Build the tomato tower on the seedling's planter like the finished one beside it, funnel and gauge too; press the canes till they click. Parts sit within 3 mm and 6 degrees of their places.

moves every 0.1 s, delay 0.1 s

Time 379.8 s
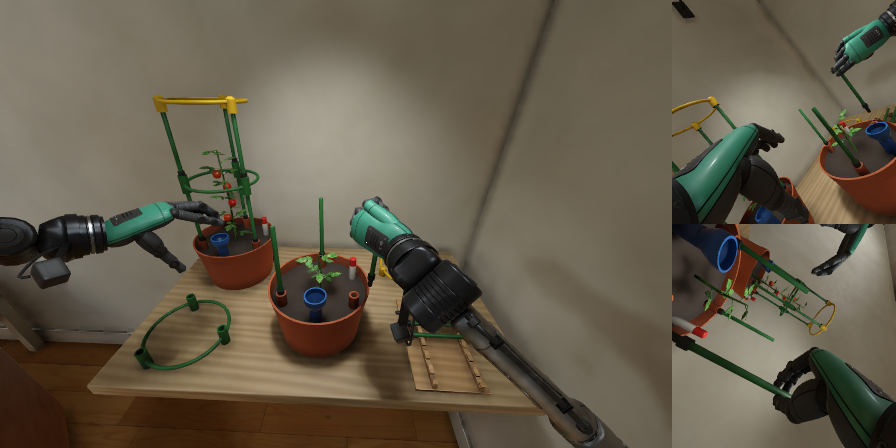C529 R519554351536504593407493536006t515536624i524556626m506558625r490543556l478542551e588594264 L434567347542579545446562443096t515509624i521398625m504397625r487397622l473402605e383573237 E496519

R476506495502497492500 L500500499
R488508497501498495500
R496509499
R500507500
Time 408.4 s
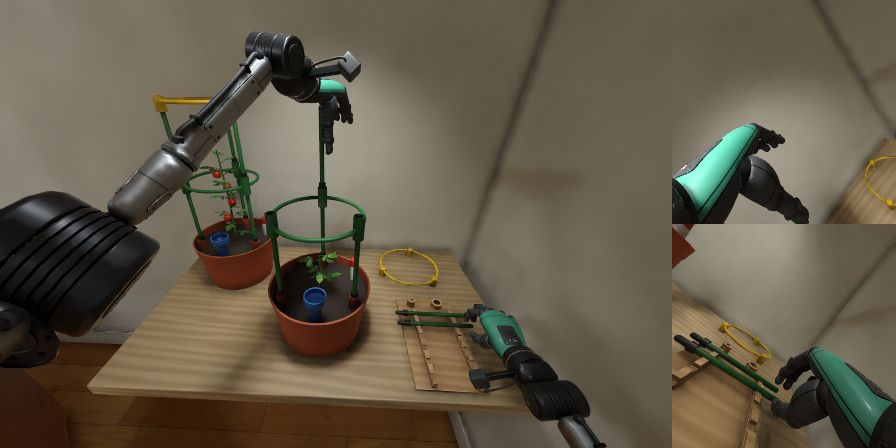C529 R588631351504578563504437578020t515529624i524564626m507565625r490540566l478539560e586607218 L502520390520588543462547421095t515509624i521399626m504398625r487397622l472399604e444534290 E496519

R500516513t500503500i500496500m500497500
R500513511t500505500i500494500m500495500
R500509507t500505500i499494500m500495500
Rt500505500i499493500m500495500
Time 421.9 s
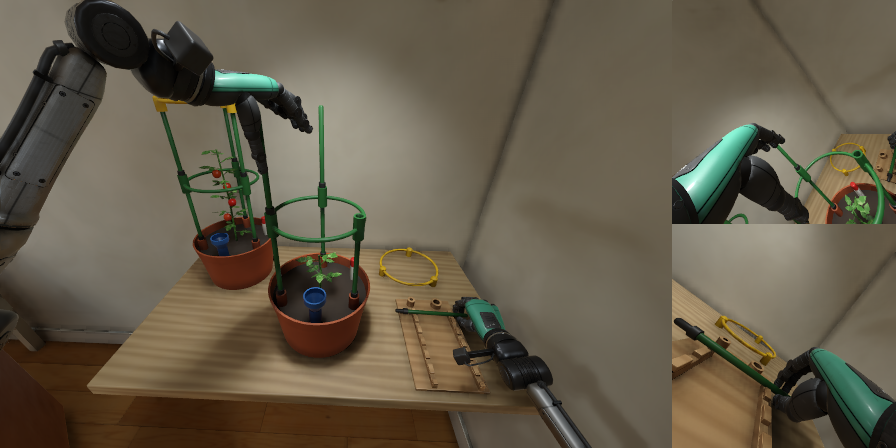C529 R589635364504578563504437578006t515536625i524558625m506557626r491541559l479540554e587607231 L478520352531588536443548433095t515509624i521399626m504398625r487397622l472399604e409552279 E496519

R496465499501499497500t501514495m499493497l500501498 L467489504503501497500
R490457497501499494500r499501498 L456490502505501495500
R482454496501498491500 L450495497508502493500e474514478
R477452495502497488500 L448502492509502491500
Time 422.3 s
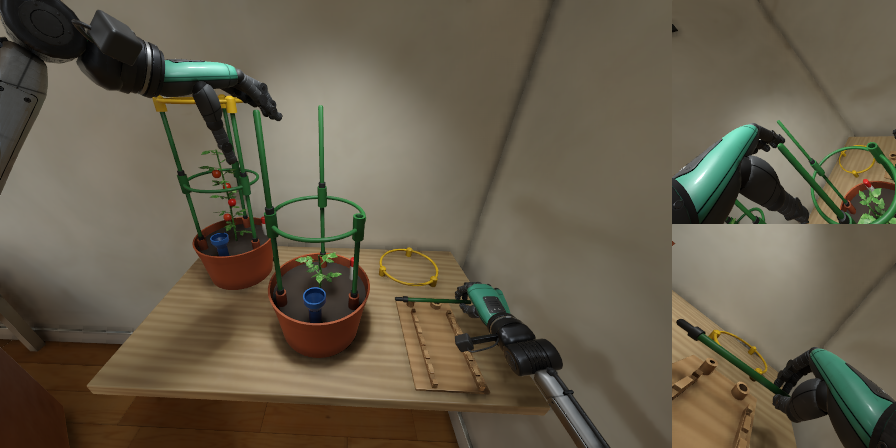C529 R585618364509576564497436577006t515536625i524558625m506557626r490542556l478541552e588606230 L461516353538582543445557439095t515509624i521399626m504398625r487397622l472399604e401555273 E496519

R475451494503497486500m500493497r500502499l500501499 L448507488510502491500
R474452494502497484500 L452510487508502492500
R474452495502497483500 L456509488506502494500
R475452495503496483500 L466507491504501497500
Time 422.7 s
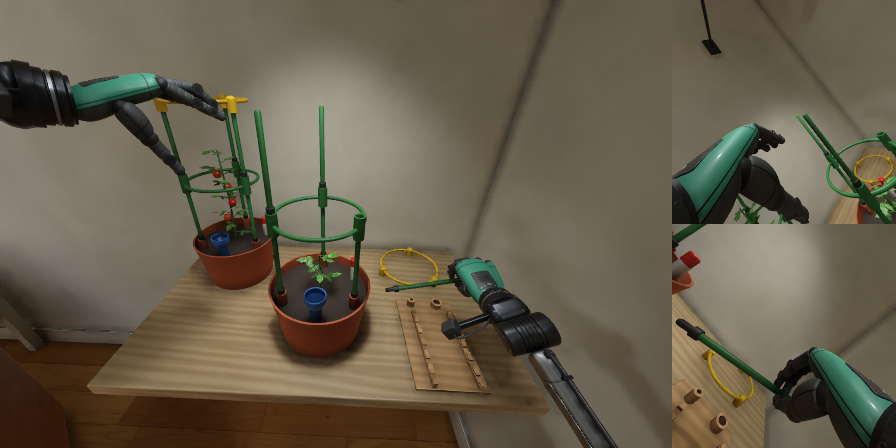C529 R574596361524570567478436574006t515536625i524558625m506557626r490543556l478542551e589606234 L440519348548571551451570448095t515509624i521399626m504398625r487397622l472399604e392566260 E496519

R476452495503496483500 L478505495
R476452495503496482500 L489503498500501500500
R476452496503496482500 L496501499
R476452496503496482500
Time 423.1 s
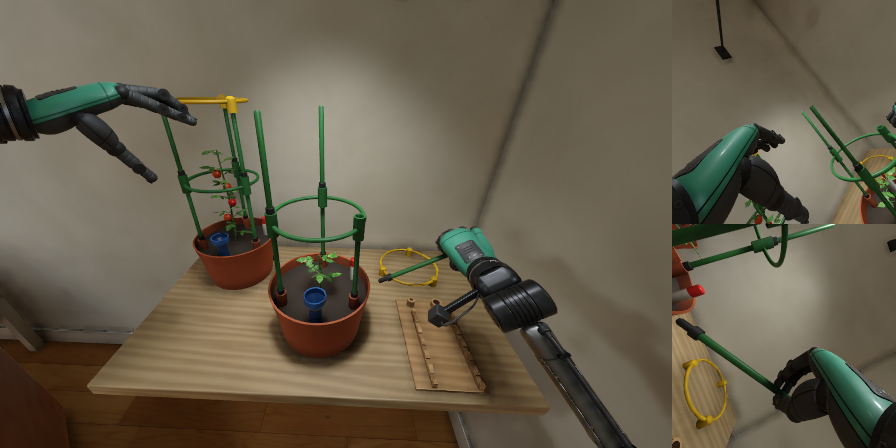C529 R564575359537559572458442570006t515536625i524558625m506557626r490543556l478542551e592602243 L434520347550570552452572450095t515509624i521399626m504398625r487397622l472399604e390568257 E496519

R477452496502496482500
R477452496502496481500
R477451496503496482500t500513496
R477452496503496482500
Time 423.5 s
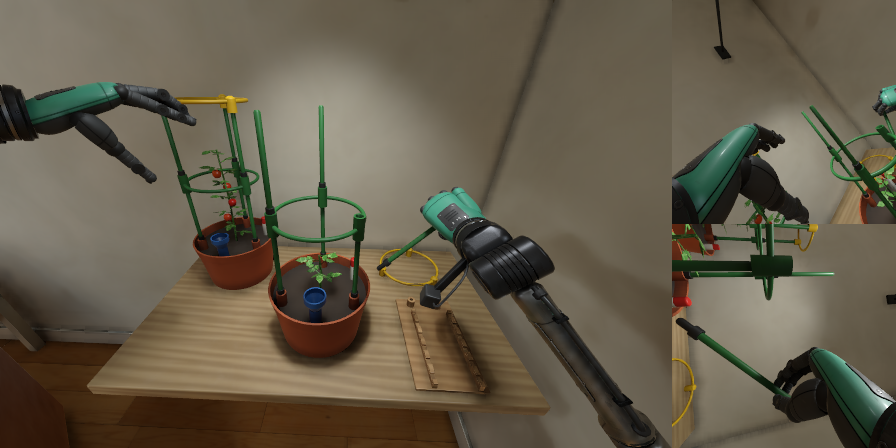C529 R555556358547546575441452565006t515536625i524558625m506557626r490543556l478542551e594596255 L434520347549570552452572450095t515509624i521399626m504398625r487397622l472399604e390567257 E496519

R476452496503496482500
R475452496503496482500
R474453495503496483500
R473454495502496483500
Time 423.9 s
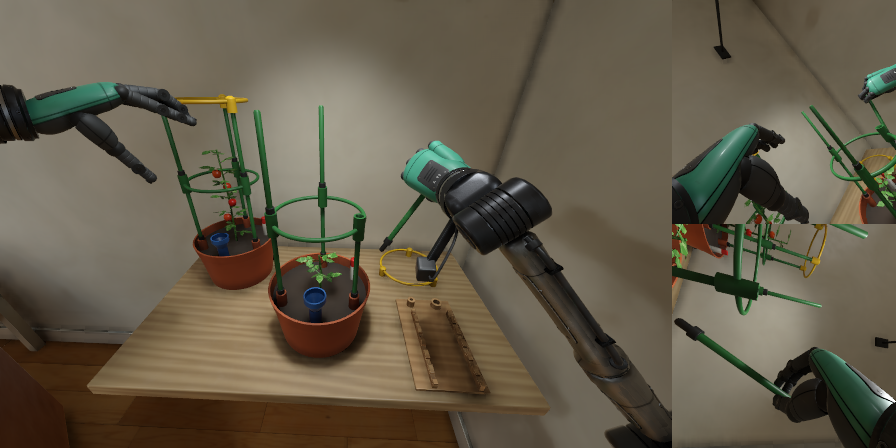C529 R543532356553527580426470560006t515536625i524557625m506557626r490543556l478542551e590582275 L434520347549570552452572450095t515509624i521399626m504398625r487397622l472399604e390567257 E496519

R471455494502496484500
R468457493503496484500
R466460492503496485500
R463464491502497486500
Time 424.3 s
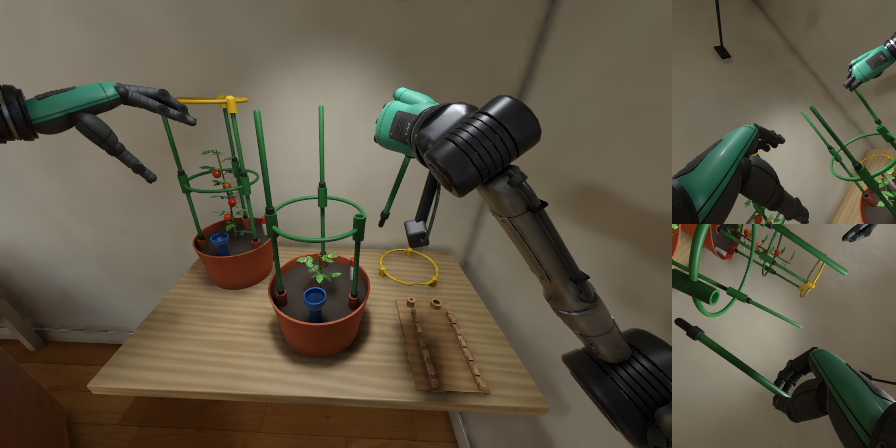C529 R530513353554511584417487555006t515536625i524557625m506557626r490543556l478542551e581567288 L434520347549570552452572450095t515509624i521399626m504398625r487397622l472399604e390567257 E496519

R461469489502497487500
R463479489502498490500
R470490491501498494500
R481499495501498497500
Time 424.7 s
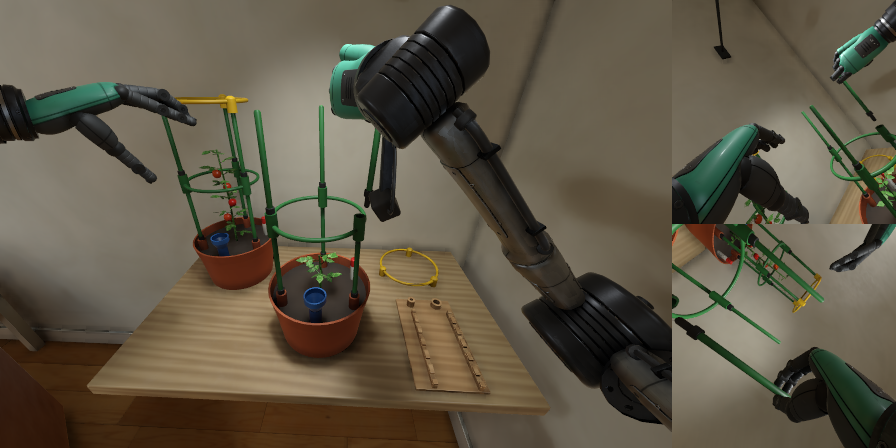C529 R514503349552501585415499552006t515536625i524557625m506557626r490543556l478542551e570557295 L434520347549570552452572450095t515509624i521399626m504398625r487397622l472399604e391567257 E496519

R492506498
R499508499
R501504499500500500500
hold
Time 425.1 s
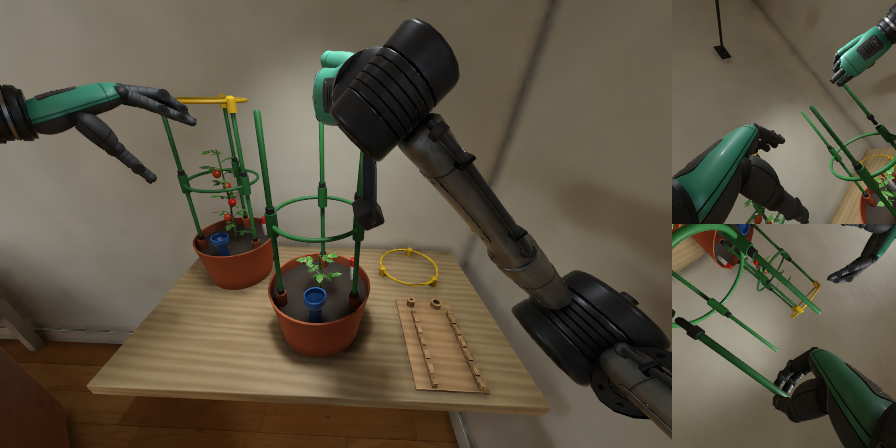C529 R512505349551500586414500551006t515536625i524557625m506557626r490543556l478542551e569558294 L434520347549570552452572450095t515509624i521399626m504398625r487397622l472399604e390567257 E496519

hold
R500500500
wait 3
R502504500500500499500
R503508500
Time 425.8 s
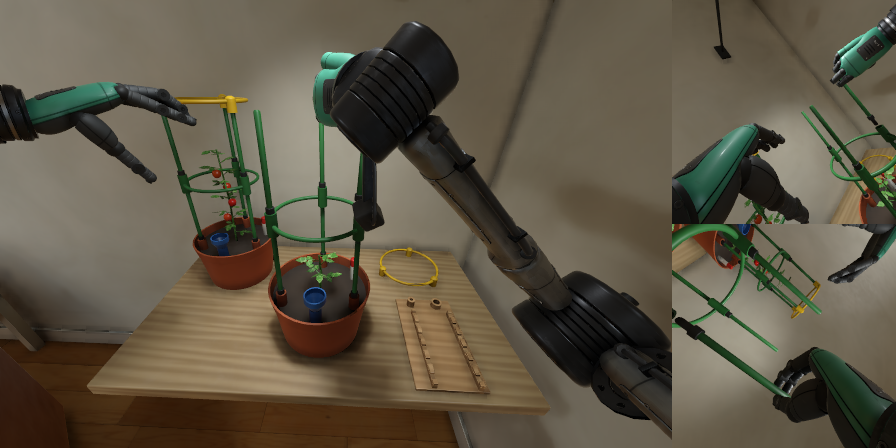C529 R512506349551500586414500551006t515536625i524557625m506557626r490543556l478542551e570559294 L434520347550570552452572450095t515509624i521399626m504398625r487397622l472399604e390567257 E496519

R502510500
R501509500
R500505500
hold
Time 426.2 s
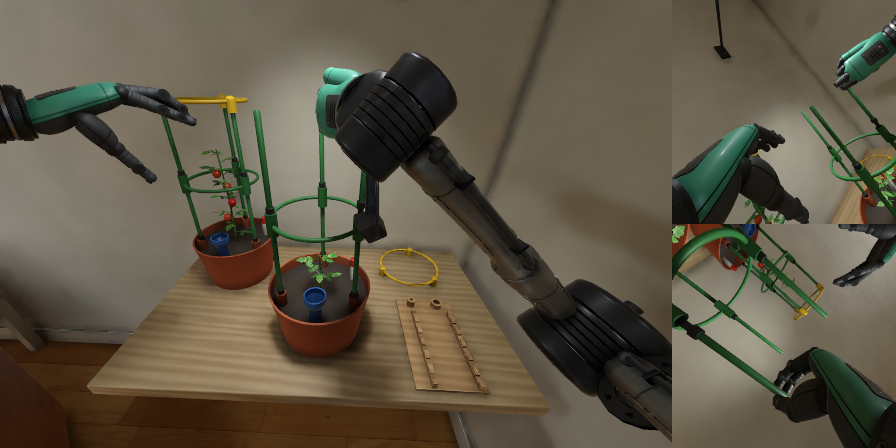C529 R513510349552499586414500552006t515536625i524557625m506557626r490543556l478542551e572561293 L434520347550570552452572450095t515509624i521399626m504398625r487397622l472399604e390567257 E496519

hold
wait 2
R500503499
R500506499t500510497i499495498m500495498
R500507500t500503499i500498499m500498499
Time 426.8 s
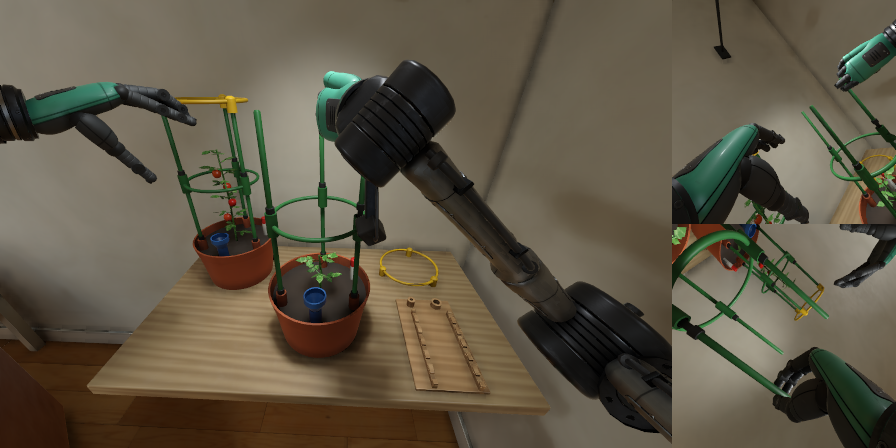C529 R513510349551499586414500551006t515536625i524557625m506557626r490543556l478542551e572561293 L434520347550570552452572450095t515509624i521399626m504398625r487397622l472399604e390567257 E496519

R500506500t500499500i500501500m500501500
R500504500t500499500i500502500
R500502498t500499500i500502500m500502500 L501499500
R496501492t500498500i500503500m500503500 L507496502
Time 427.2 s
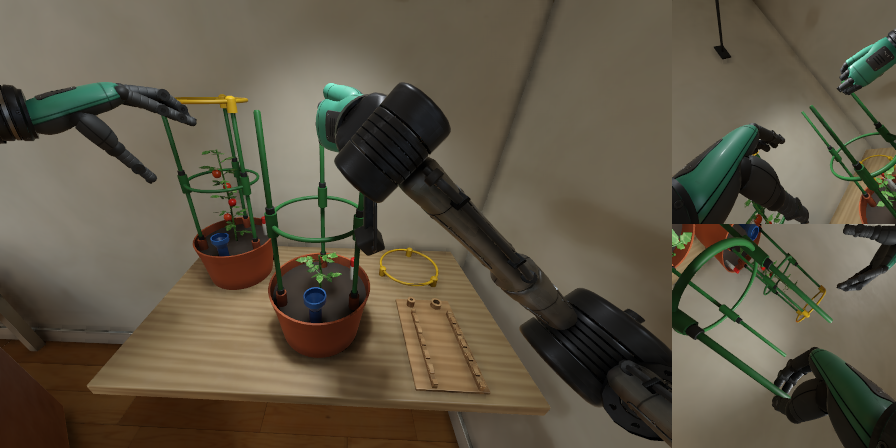C529 R513513349551499586414500551010t515534625i524559625m506558626r490543556l478542551e573563292 L434520347550570552452572450095t515509624i521399626m504398625r487397622l472399604e390567257 E496519

R492500486t500494499i500505500m500506499r500499501l500499501 L516493505499500500500
R491499480t500493499i500507500m500508499r500499502 L530489509498500502500
R495501478498501501500t500499500i500501500m500502500r500498506l501498505 L543485511497501503500
R508505479496503504500t500496500i500504500m500504500r500499504l501499504 L552486510496501504500
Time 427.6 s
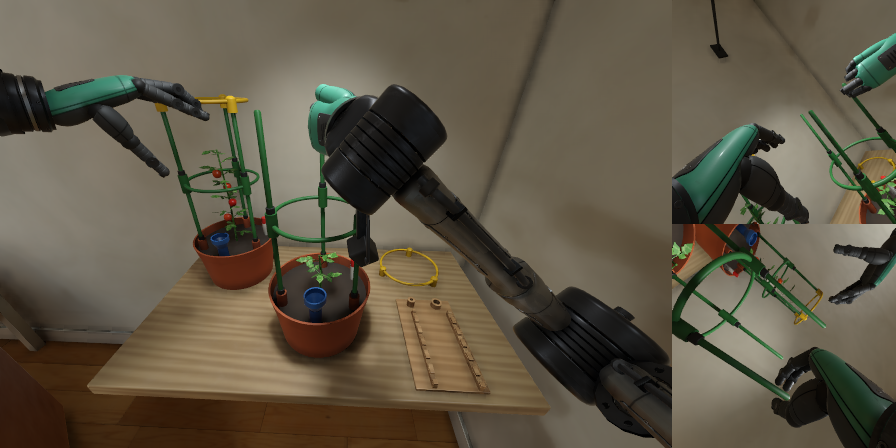C529 R510513342551500586414500551021t515529624i524565625m506565625r490542557l478541552e569563293 L444517350548572550450570448095t515509624i521399626m504398625r487397622l472399604e395563264 E496519

R523510484494504508500t500492500i500508500m500508500r500498507 L555489507496501504500
R535518494492505510500l501499503 L557491503496501504500
R542524505491505511500r500499505 L558494500496501505500
R541530514491505510500r500500502l500499503 L558497498496501505500
